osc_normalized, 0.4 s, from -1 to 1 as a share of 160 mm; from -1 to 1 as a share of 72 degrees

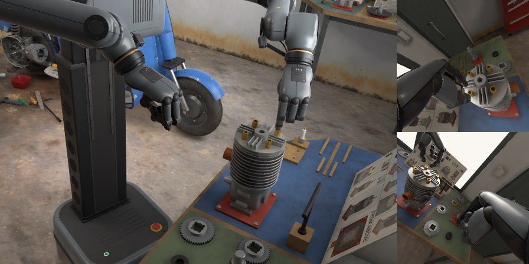R 535 -164 295, 13 5 -99, 92 37 14, 0, tips 24 44 81, 23 47 124, 6 44 75, -13 41 67. L 631 112 264, -1 1 -100, -70 72 1, 7, tips 17 -29 124, 25 -63 125, 6 -43 75, -13 -40 67. Base. Camera 1098 -605 755, -60 58 -55, 65 76 9

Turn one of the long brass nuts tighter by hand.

[0.000, 0.000, 0.000, 0.000, 0.000, 0.000, 1.00, 0.000, 0.000, 0.000, 0.000, 0.000, 0.000, 0.000, 0.000, 0.000, 0.000, 0.000, 0.000, -0.019, -0.037, 0.116, 0.007, -0.005, 0.420, 0.84, 0.000, 0.000, 0.000, 0.000, 0.000, 0.000, 0.000, 0.000, 0.000, 0.000, 0.000, 0.000, 0.000, 0.000, 0.000]
